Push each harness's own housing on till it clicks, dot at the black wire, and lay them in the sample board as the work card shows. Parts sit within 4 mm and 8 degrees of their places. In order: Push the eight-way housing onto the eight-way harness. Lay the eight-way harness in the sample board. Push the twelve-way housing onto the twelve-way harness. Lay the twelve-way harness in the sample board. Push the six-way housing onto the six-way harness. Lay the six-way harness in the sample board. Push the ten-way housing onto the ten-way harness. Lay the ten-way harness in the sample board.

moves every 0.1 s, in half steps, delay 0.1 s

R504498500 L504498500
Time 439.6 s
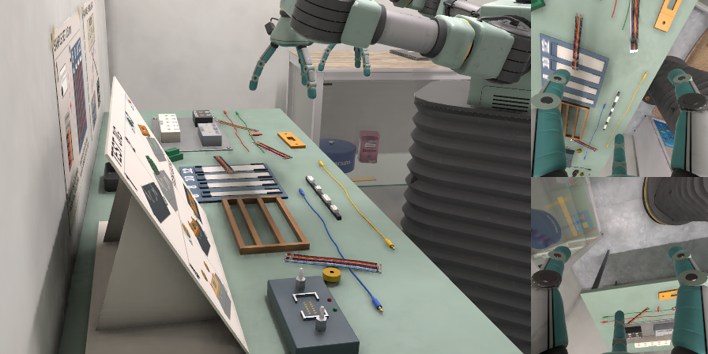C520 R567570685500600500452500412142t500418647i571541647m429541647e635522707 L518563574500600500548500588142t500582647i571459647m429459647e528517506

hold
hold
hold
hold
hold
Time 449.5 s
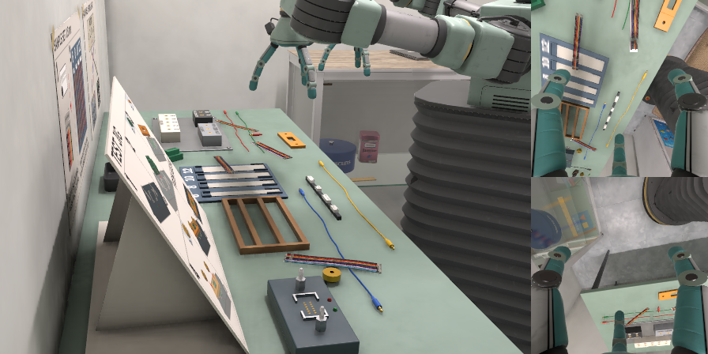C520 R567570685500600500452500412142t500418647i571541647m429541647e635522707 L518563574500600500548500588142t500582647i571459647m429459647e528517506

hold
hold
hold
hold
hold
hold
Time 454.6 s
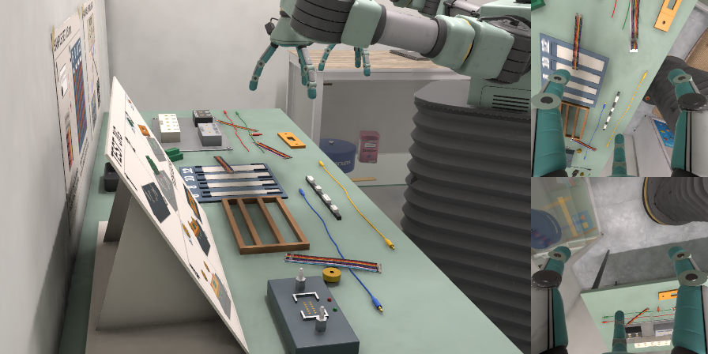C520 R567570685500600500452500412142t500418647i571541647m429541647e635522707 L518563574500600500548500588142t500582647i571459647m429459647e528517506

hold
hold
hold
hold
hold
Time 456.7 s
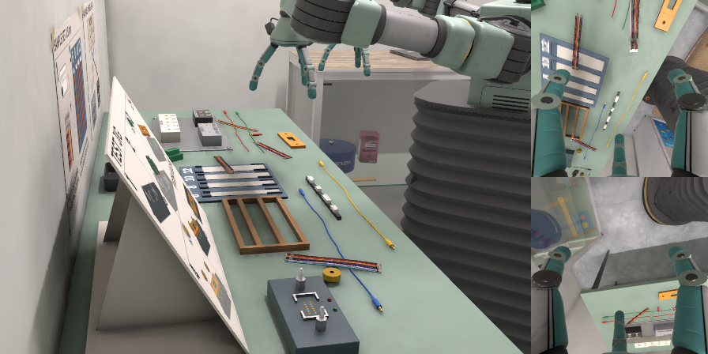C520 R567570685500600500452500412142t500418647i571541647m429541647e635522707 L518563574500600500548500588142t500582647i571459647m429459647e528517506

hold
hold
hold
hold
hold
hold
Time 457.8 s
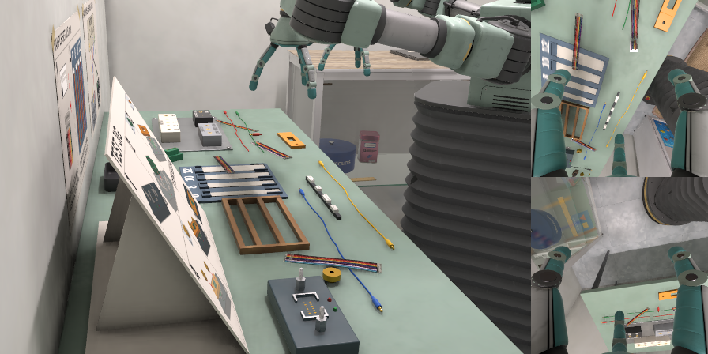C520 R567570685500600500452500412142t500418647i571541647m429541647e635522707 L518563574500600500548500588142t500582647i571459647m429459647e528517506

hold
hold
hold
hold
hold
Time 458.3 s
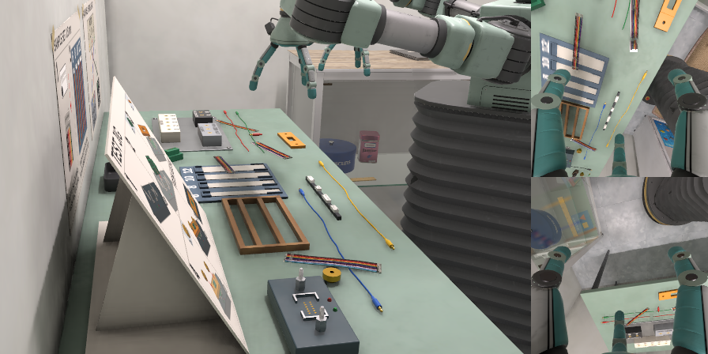C520 R567570685500600500452500412142t500418647i571541647m429541647e635522707 L518563574500600500548500588142t500582647i571459647m429459647e528517506

hold
hold
hold
hold
hold
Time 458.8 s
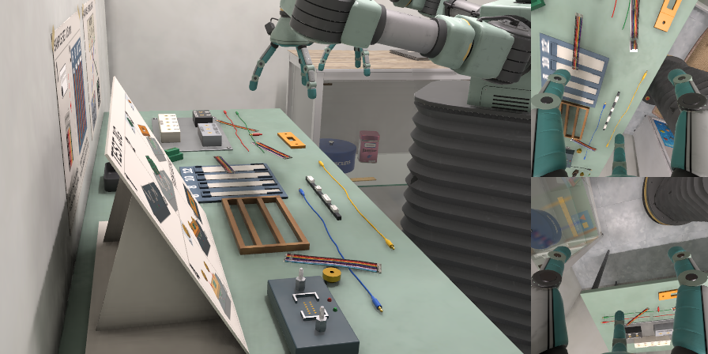C520 R567570685500600500452500412142t500418647i571541647m429541647e635522707 L518563574500600500548500588142t500582647i571459647m429459647e528517506

hold
hold
hold
hold
hold
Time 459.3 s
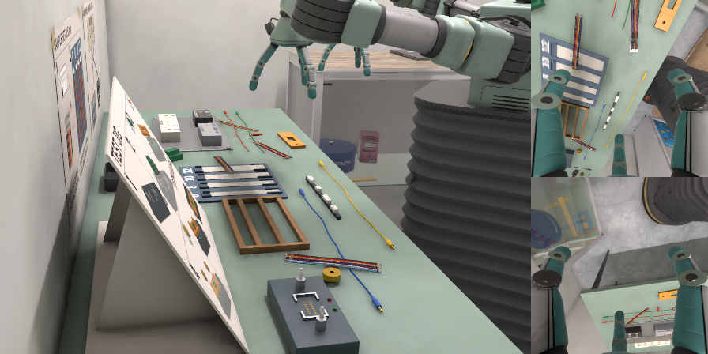C520 R567570685500600500452500412142t500418647i571541647m429541647e635522707 L518563574500600500548500588142t500582647i571459647m429459647e528517506

hold
hold
hold
hold
hold
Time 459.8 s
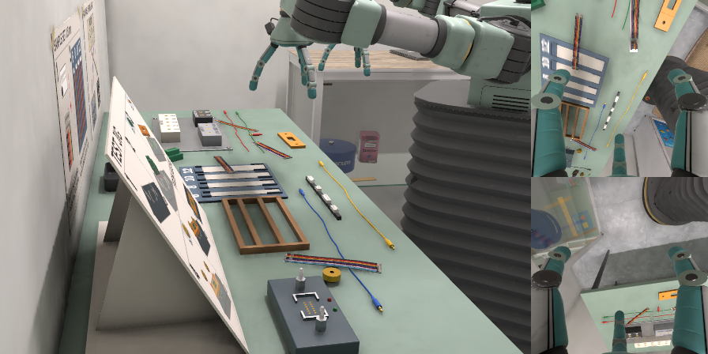C520 R567570685500600500452500412142t500418647i571541647m429541647e635522707 L518563574500600500548500588142t500582647i571459647m429459647e528517506

hold
hold
hold
hold
hold
hold
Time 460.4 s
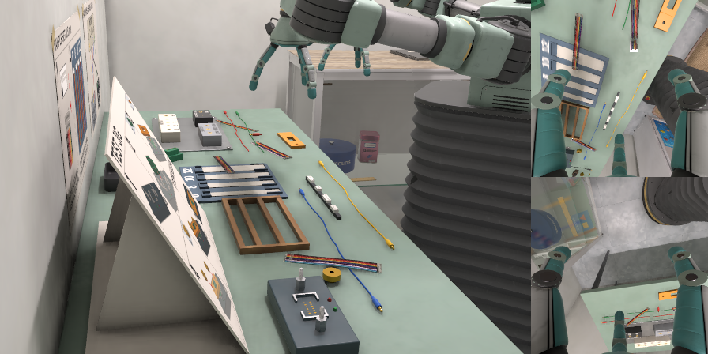C520 R567570685500600500452500412142t500418647i571541647m429541647e635522707 L518563574500600500548500588142t500582647i571459647m429459647e528517506

hold
hold
hold
hold
hold
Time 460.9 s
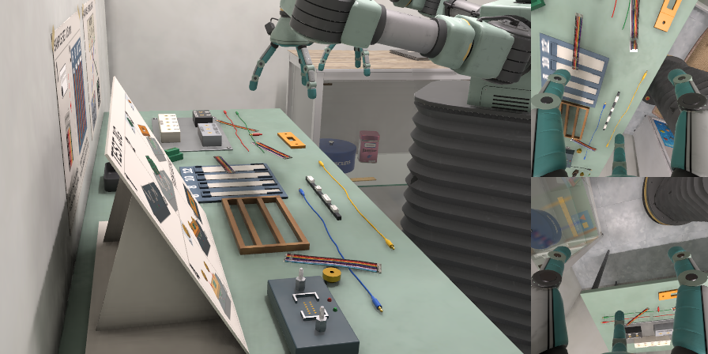C520 R567570685500600500452500412142t500418647i571541647m429541647e635522707 L518563574500600500548500588142t500582647i571459647m429459647e528517506

hold
hold
hold
hold
hold
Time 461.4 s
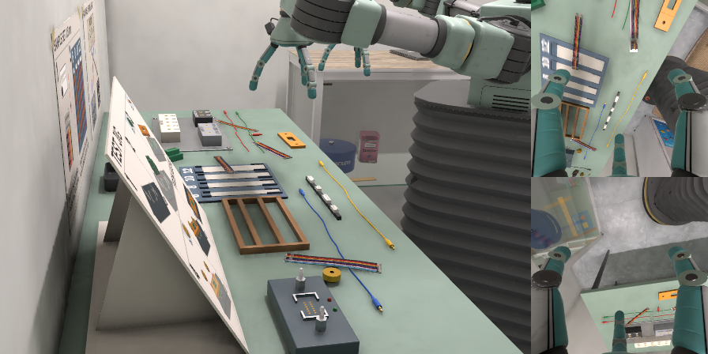C520 R567570685500600500452500412142t500418647i571541647m429541647e635522707 L518563574500600500548500588142t500582647i571459647m429459647e528517506

hold
hold
hold
hold
hold
hold
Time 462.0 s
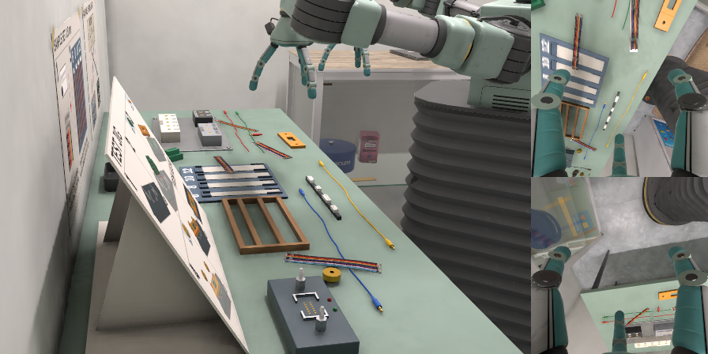C520 R567570685500600500452500412142t500418647i571541647m429541647e635522707 L518563574500600500548500588142t500582647i571459647m429459647e528517506

hold
hold
hold
hold
hold
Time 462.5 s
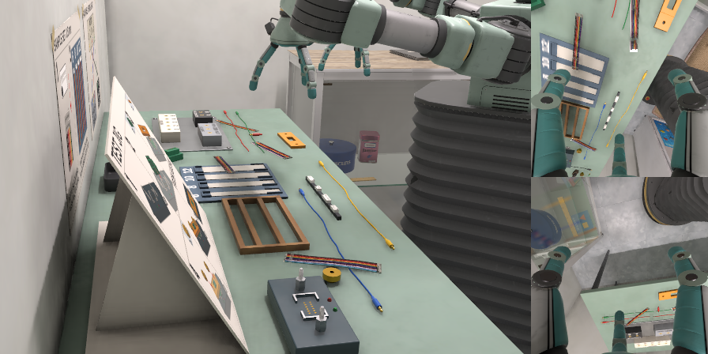C520 R567570685500600500452500412142t500418647i571541647m429541647e635522707 L518563574500600500548500588142t500582647i571459647m429459647e528517506

hold
hold
hold
hold
hold
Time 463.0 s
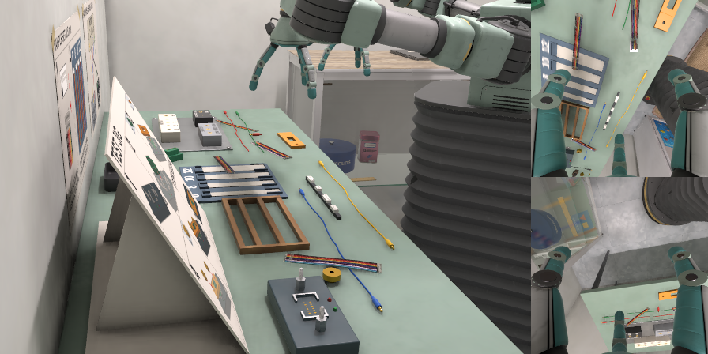C520 R567570685500600500452500412142t500418647i571541647m429541647e635522707 L518563574500600500548500588142t500582647i571459647m429459647e528517506

hold
hold
hold
hold
hold
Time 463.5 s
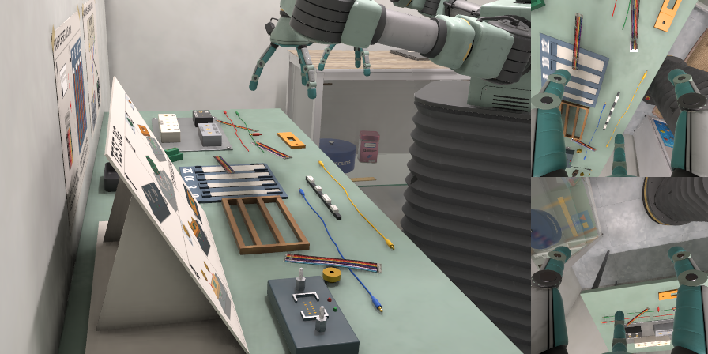C520 R567570685500600500452500412142t500418647i571541647m429541647e635522707 L518563574500600500548500588142t500582647i571459647m429459647e528517506

hold
hold
hold
hold
hold
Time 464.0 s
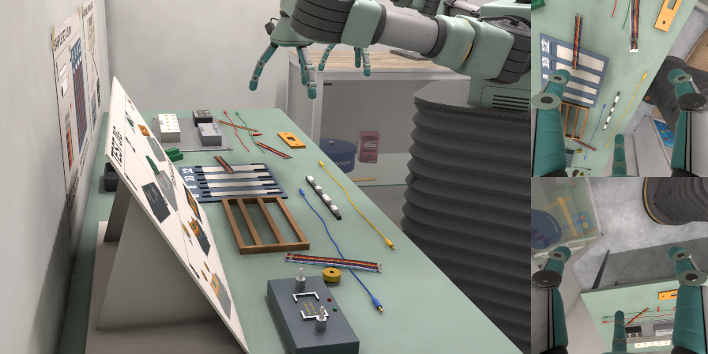C520 R567570685500600500452500412142t500418647i571541647m429541647e635522707 L518563574500600500548500588142t500582647i571459647m429459647e528517506

hold
hold
hold
hold
hold
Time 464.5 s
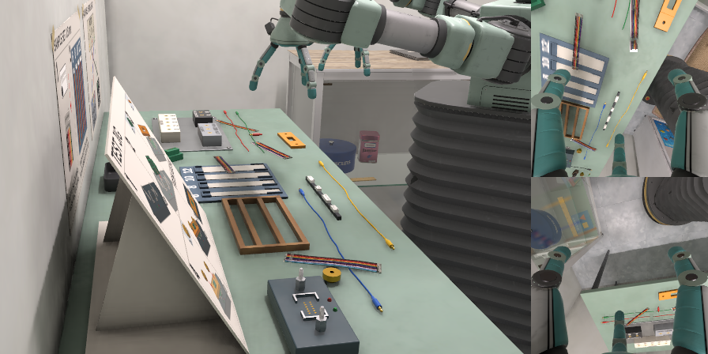C520 R567570685500600500452500412142t500418647i571541647m429541647e635522707 L518563574500600500548500588142t500582647i571459647m429459647e528517506

hold
hold
hold
hold
hold
hold
